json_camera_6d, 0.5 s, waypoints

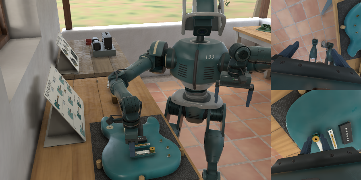R -12 243 1060, 3 91 42, -1 -42 91, 30. L 392 48 1073, 2 91 42, -95 -12 29, 110. Base. Camera 745, -2 -91 -42
{"right": {"position": [-0.012, 0.243, 1.060], "rotation": [-0.999, 0.037, 0.001, -0.015, -0.420, 0.907], "gripper": 0.030}, "left": {"position": [0.392, 0.048, 1.073], "rotation": [-0.315, 0.402, -0.860, -0.949, -0.119, 0.292], "gripper": 0.110}, "base": [0.000, 0.000, 0.000]}

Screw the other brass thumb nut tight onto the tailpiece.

{"right": {"position": [-0.011, 0.244, 1.059], "rotation": [-0.874, 0.234, -0.426, -0.485, -0.359, 0.797], "gripper": 0.030}, "left": {"position": [0.392, 0.048, 1.073], "rotation": [-0.315, 0.403, -0.860, -0.949, -0.119, 0.292], "gripper": 0.110}, "base": [0.000, 0.000, 0.000]}
